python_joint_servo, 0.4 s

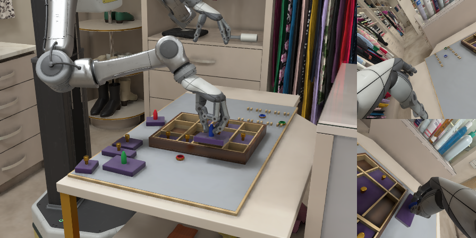R joints 1 36 -3 108 16 -69 23, 558 -493 115, 3 -12 -99, 98 -17 5, 10, tips 17 42 135, 27 66 135, 7 69 135, -11 43 72. L joints 33 35 -58 140 12 -110 76, 475 105 242, 0 0 -100, -100 0 0, 104, tips 9 10 133, 25 -112 135, 6 -113 135, -11 -113 131. Torso joints 785. Base. Camera 701 -1606 563, -19 92 -35, 98 20 0
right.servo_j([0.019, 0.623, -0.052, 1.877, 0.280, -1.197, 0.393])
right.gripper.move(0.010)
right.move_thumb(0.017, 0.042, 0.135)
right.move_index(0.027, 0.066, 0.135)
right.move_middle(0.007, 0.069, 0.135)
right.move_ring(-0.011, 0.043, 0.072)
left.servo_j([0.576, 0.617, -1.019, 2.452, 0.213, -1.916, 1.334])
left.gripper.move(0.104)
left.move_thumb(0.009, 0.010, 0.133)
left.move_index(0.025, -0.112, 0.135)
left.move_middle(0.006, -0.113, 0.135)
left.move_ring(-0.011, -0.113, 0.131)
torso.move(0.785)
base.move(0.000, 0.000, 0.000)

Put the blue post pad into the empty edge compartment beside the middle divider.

right.servo_j([-0.010, 0.558, -0.143, 1.947, 0.182, -1.206, 0.398])
right.gripper.move(0.000)
right.move_thumb(0.020, 0.055, 0.131)
right.move_index(0.024, 0.056, 0.131)
right.move_middle(0.006, 0.070, 0.135)
right.move_ring(-0.011, 0.044, 0.072)
